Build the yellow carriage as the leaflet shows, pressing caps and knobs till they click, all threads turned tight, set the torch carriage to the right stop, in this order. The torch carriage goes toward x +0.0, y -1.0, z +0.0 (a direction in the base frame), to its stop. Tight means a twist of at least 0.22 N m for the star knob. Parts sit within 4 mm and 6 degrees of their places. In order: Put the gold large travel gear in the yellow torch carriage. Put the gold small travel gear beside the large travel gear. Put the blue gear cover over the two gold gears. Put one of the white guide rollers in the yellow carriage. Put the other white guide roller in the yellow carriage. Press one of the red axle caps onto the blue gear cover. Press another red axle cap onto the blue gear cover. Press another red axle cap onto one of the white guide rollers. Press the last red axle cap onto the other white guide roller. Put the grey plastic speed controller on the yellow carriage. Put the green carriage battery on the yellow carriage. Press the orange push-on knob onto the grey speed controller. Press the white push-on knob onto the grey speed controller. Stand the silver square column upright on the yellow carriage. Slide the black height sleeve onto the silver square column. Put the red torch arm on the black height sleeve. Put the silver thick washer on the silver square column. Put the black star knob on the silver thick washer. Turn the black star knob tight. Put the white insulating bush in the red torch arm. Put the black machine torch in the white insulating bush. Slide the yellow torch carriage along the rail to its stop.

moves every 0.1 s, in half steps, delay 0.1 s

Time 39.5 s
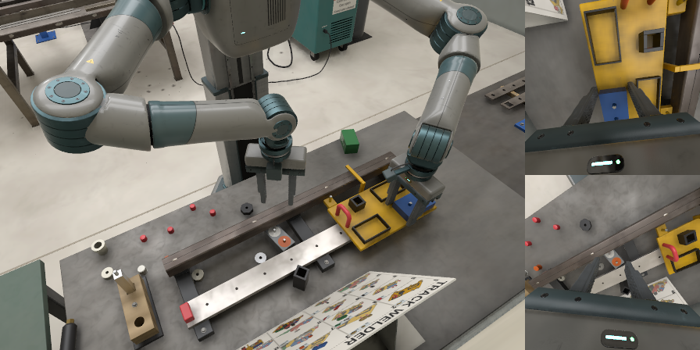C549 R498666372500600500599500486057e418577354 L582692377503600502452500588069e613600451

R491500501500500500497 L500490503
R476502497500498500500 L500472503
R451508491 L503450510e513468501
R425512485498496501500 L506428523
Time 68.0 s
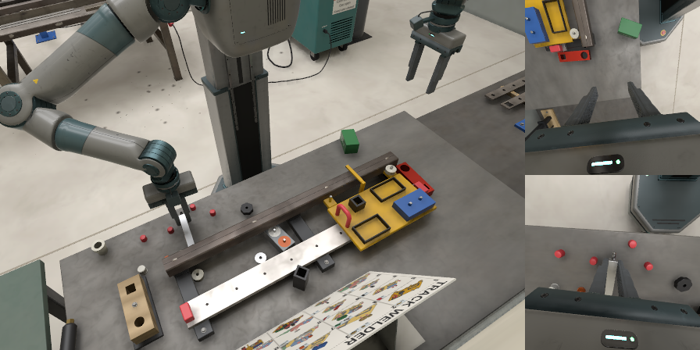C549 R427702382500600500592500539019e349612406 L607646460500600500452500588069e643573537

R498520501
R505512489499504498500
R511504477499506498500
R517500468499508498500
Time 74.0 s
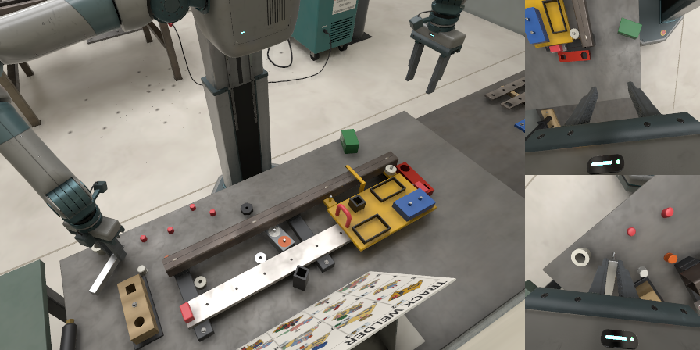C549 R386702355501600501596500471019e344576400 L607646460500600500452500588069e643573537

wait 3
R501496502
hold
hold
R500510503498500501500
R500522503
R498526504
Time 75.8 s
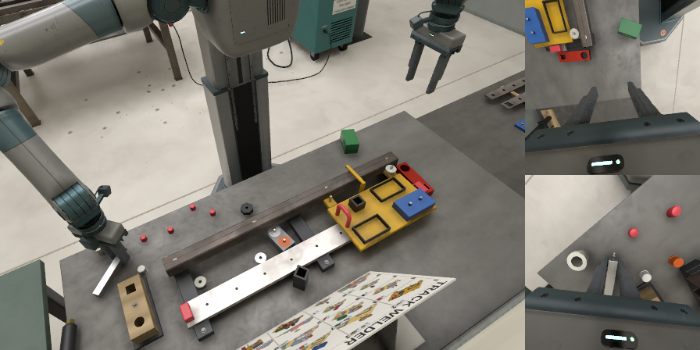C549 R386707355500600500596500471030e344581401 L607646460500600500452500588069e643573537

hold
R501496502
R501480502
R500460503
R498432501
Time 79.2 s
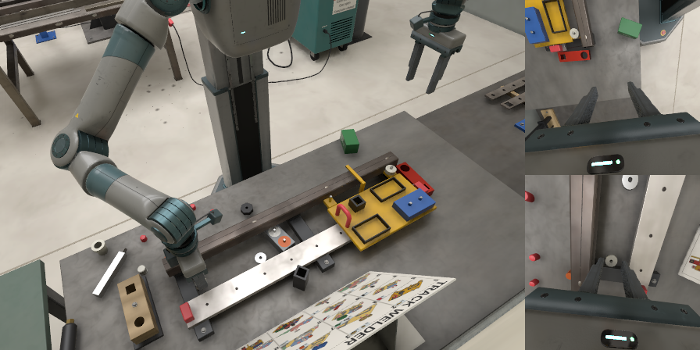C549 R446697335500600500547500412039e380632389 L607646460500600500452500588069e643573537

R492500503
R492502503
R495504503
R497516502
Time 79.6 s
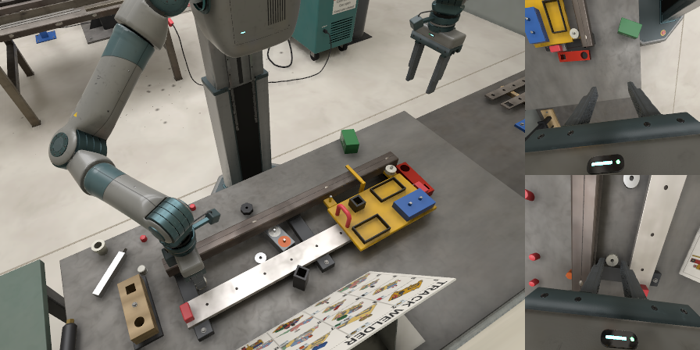C549 R445698336500600500547500412036e379631389 L607646460500600500452500588069e643573537

R498532501
R498542501
R500542500
R498530501
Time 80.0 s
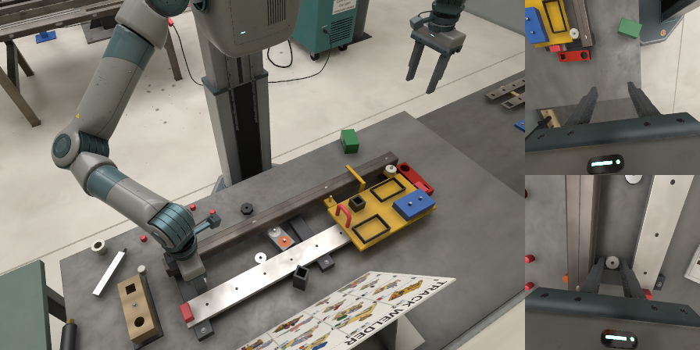C549 R445703336500600500547500412036e379633390 L607646460500600500452500588069e643573537

R500518503
hold
hold
hold
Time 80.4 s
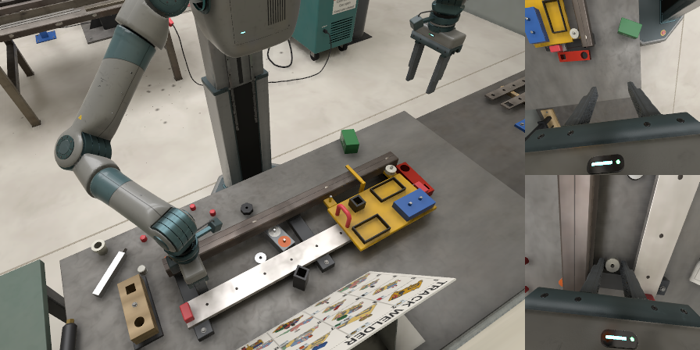C549 R445707336500600500547500412036e380634391 L607646460500600500452500588069e643573537

R498498501500500500463
hold
hold
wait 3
R498484501500498500500
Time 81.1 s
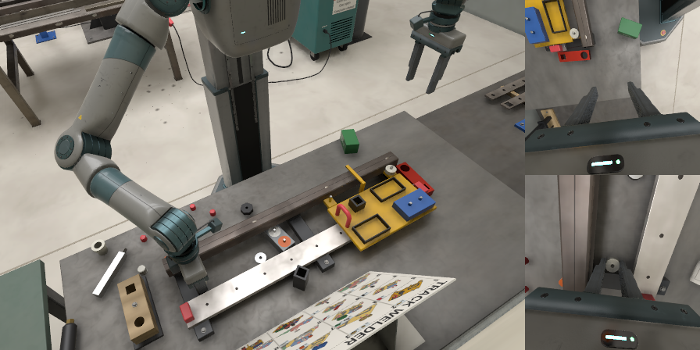C549 R445707336500600500547500412029e380634391 L607646460500600500452500588069e643573537

R501466502500496500500
R505440504500486500500
R514420510500474500500e497476482
R534410523500464500500
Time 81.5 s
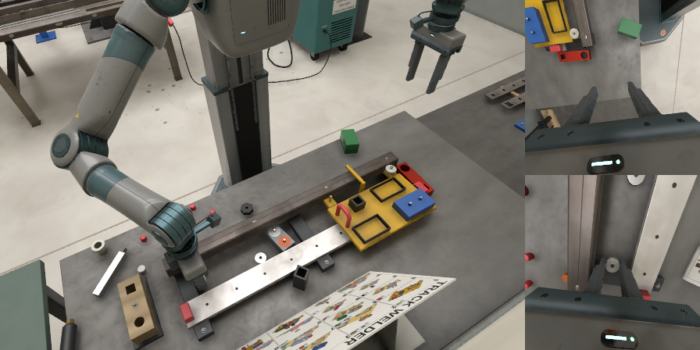C549 R446699336500600499553499415029e379631389 L607646460500600500452500588069e643573537

R556412536500458500500
R577432549500454500500
R594454556500452500500
R603472562501454502500e564504462
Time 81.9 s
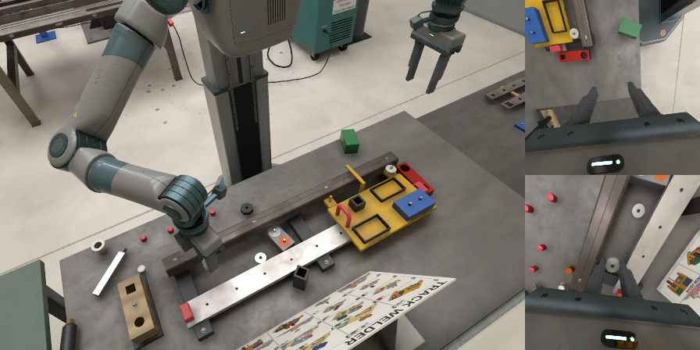C549 R458686343500600499573499432029e383629384 L607646460500600500452500588069e643573537

R607482564502454499500e571506462
R607488564502454499500e573498460
R608490565502454499500e578498461
R608490565500454500500e582490456
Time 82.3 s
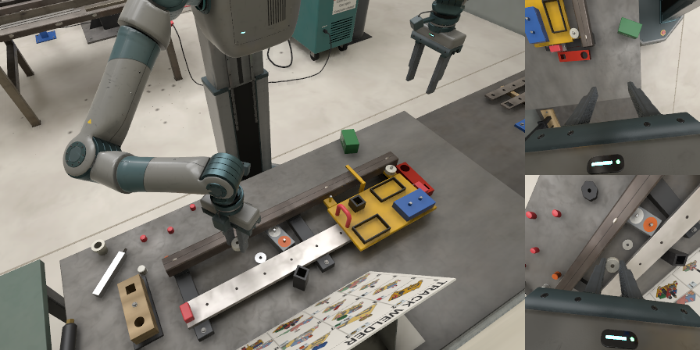C549 R474684352500600499587500451029e392630380 L607646460500600500452500588069e643573537

R607490566500454500500e587488457
R605490565502452499500e592492464
R605490565502452499500e596486463
R605490565502454499500e601490469
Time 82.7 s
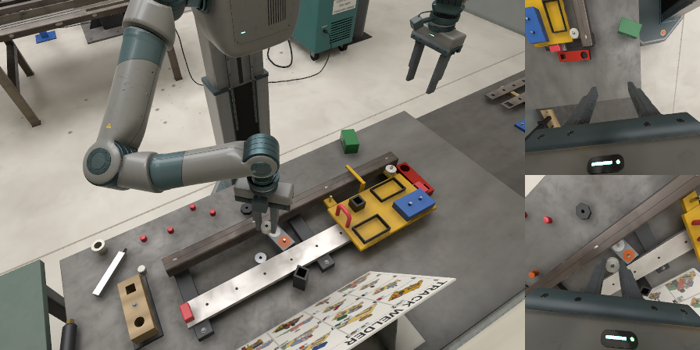C549 R492683363500600499597500477029e407628373 L608646460500600500452500588069e643573537

R605490565502454499500e607490475
R608488565502454499500e610480475
R607488564499454498500e614478480
R607490564499454498500
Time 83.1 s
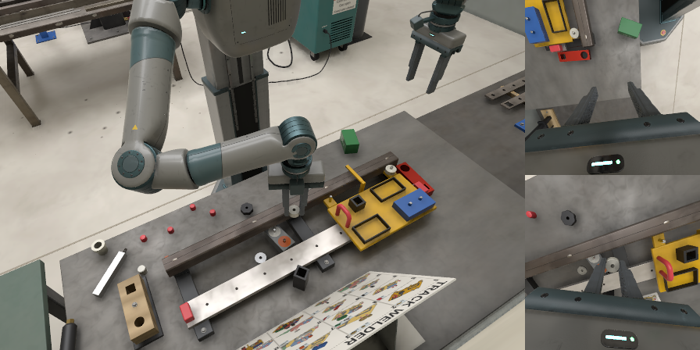C549 R511681374500600500600500505029e425626368 L608646460500600500452500588069e643573537

R605490565502454499500
R601494563502456499500
R592498557502458499500
R566514541499468498500
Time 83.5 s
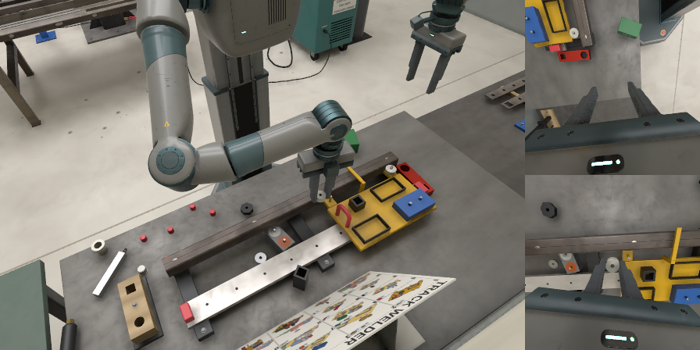C549 R529680385500600500595500531029e445624367 L608646460500600500452500588069e643573537

R540526525499480498500
R517524513
R505514507
hold
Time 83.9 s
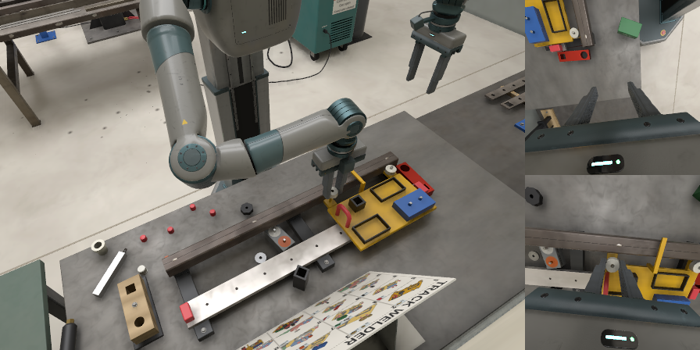C549 R537684390500600500591500542029e454625369 L608646460500600500452500588069e643573537

hold
hold
R496500501
R493504500501498502500
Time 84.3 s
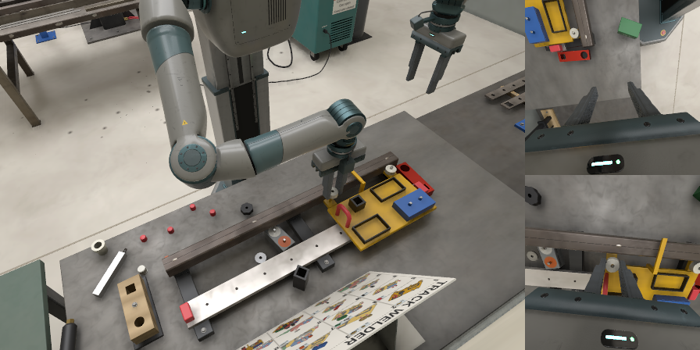C549 R537685390500600500591500542029e454625369 L608646460500600500452500588069e643573537

R493506500
R494506499
R497506500
R498510501
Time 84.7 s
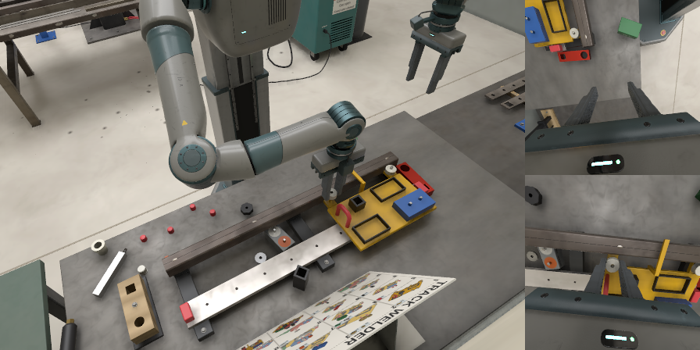C549 R536686390500600501590500543029e454625369 L608646460500600500452500588069e643573537

R498520501
R498528501
R497528500
R496522501e497518510
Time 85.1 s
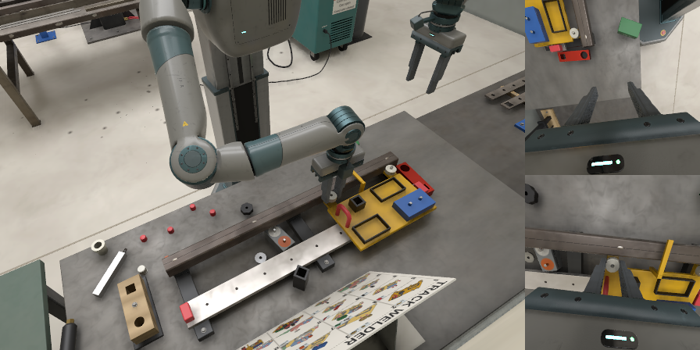C549 R536690389500600501590500543029e454627370 L608646460500600500452500588069e643573537

R497516502e496514508
R497512502
hold
hold
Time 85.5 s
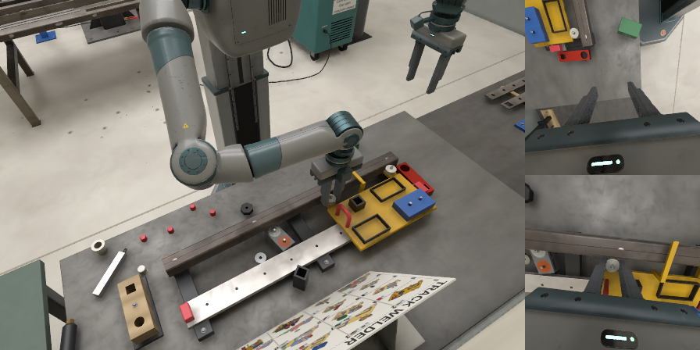C549 R536693390500600500590500543029e453629371 L608646460500600500452500588069e643573537

hold
R498500501502500499513
hold
hold
R497498500
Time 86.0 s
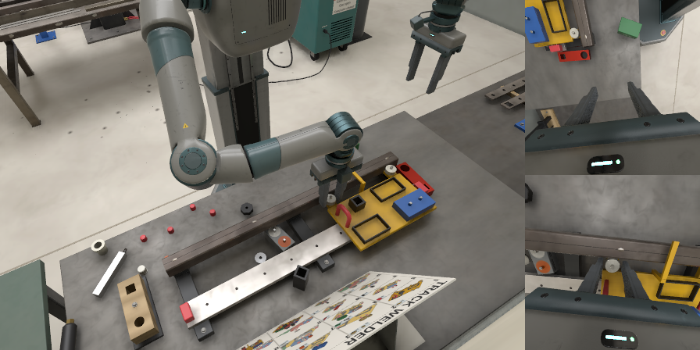C549 R536693390500600501590499543042e453629371 L608646460500600500452500588069e643573537

R497488500
R497474500
R490452500
R477432502
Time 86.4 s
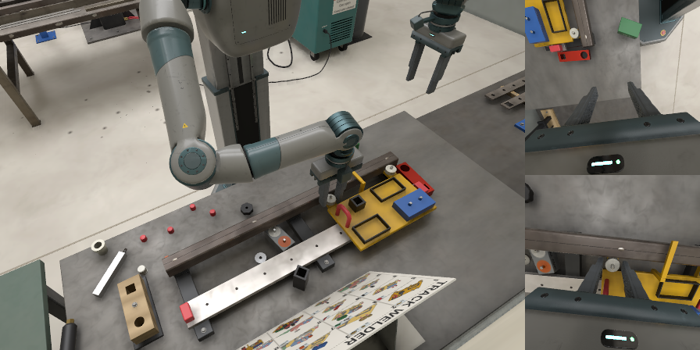C549 R536690390500600501590499543042e453627370 L608646460500600500452500588069e643573537

R448432503
R414454503500498500500
R385482504498498501497
R372500503e385504494
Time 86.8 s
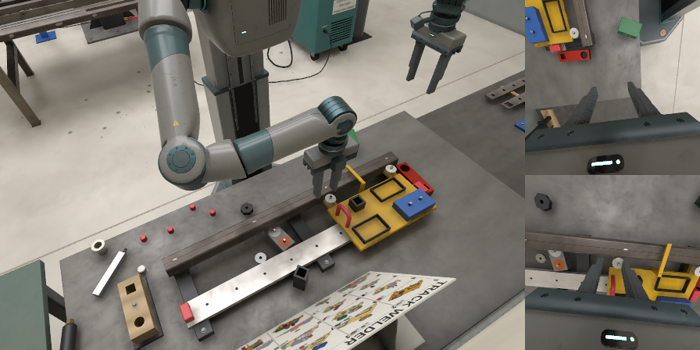C549 R527681390501600501590499543042e442624367 L608646460500600500452500588069e643573537

R369510503
R369514503501498502500
R370514504
R369514505
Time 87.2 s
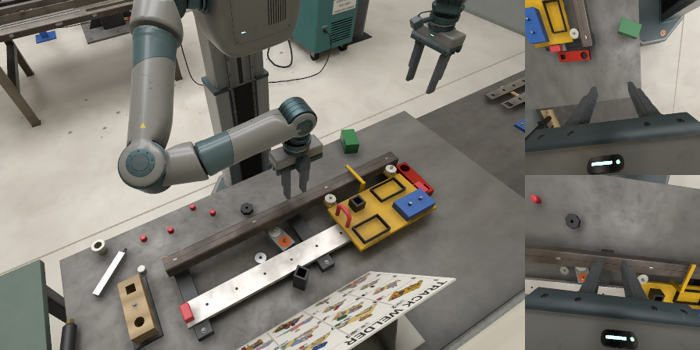C549 R505683390501600500590499544039e421624367 L607646460500600500452500588069e643573537

R369514505501498502500
R367514504
R367514504500498500500
R367514504
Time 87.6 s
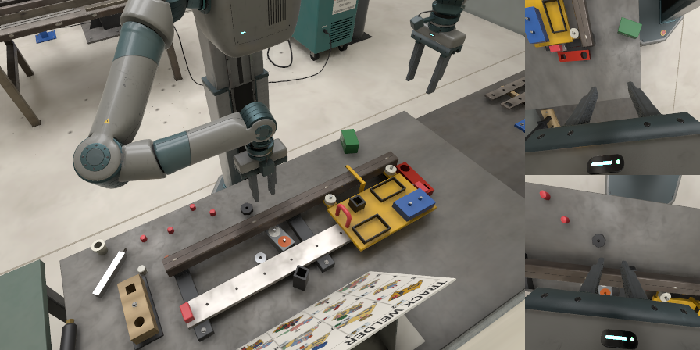C549 R486685390500600500589500545039e403621369 L608646460500600500452500588069e643573537

R369514505500498500500
R370516504
R380526505
R399544503500498500500
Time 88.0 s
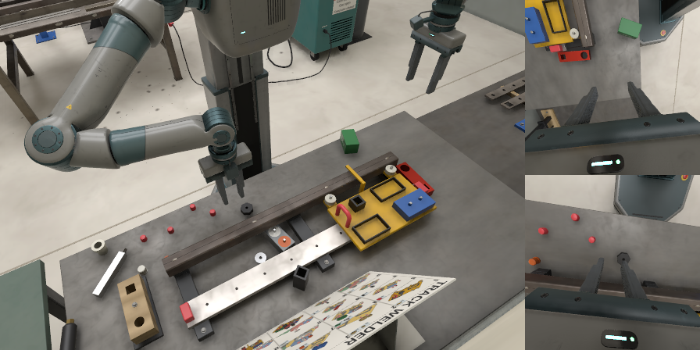C549 R461688391501600500589500546039e374610379 L607646460500600500452500588069e643573537

R428556502
R458556503
R481544501
hold
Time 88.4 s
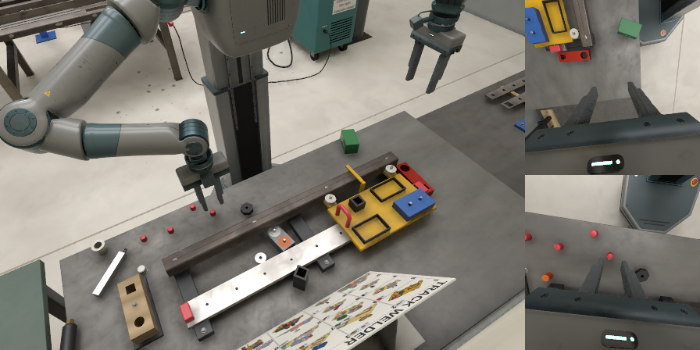C549 R449696391501600500588499547039e367608384 L607646460500600500452500588069e643573537

R498508501498500501500
hold
hold
R498500501
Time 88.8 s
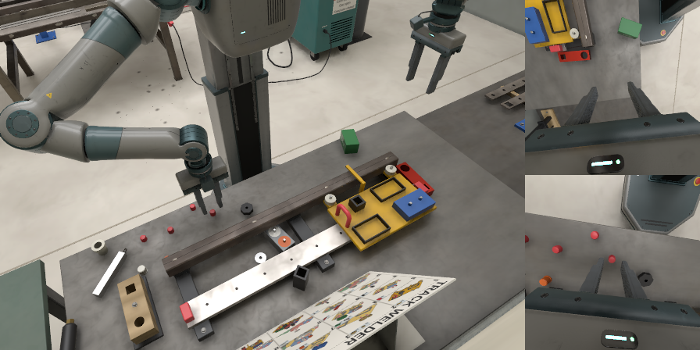C549 R449699391500600500588500547039e367609384 L607646460500600500452500588069e643573537

hold
hold
hold
R500500500
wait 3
R495512503
R493526505503500500500
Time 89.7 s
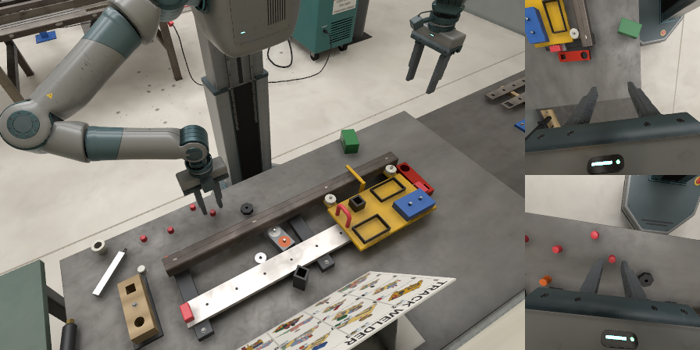C549 R449699391500600500588500547039e367609384 L607646460500600500452500588069e643573537

R493534505
R495534503
R497526502
R500516503
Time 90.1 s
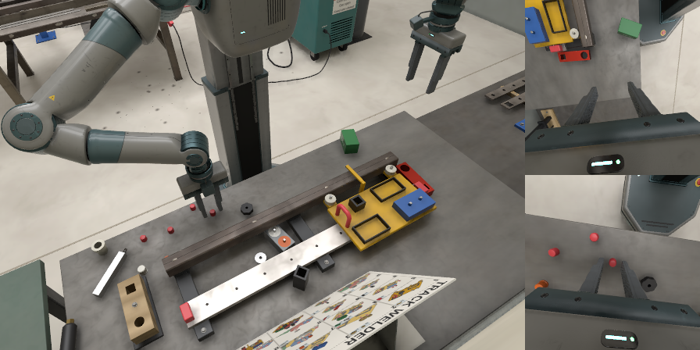C549 R448704391500600501588500547039e367611385 L607646460500600500452500588069e643573537

hold
hold
hold
R498500501499500498461
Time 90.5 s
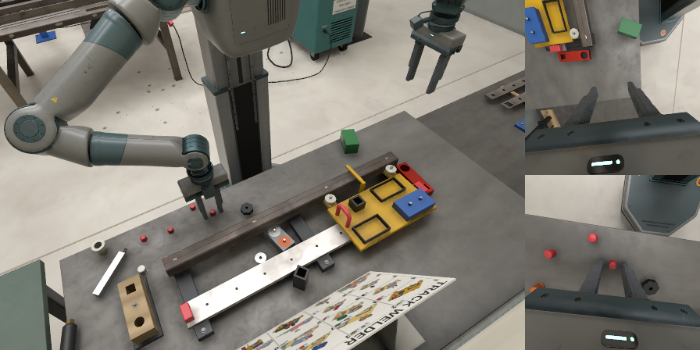C549 R448707391500600501588500547039e368612385 L607646460500600500452500588069e643573537

hold
hold
hold
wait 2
R498482501
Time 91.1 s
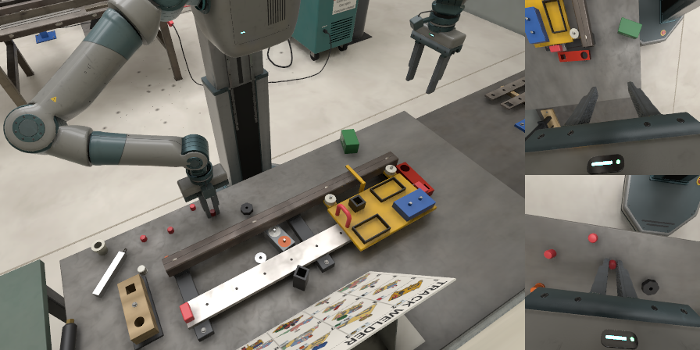C549 R448707391500600501588499547016e367612385 L607646460500600500452500588069e643573537

R501464502
R507436500
R518418502
R543408499
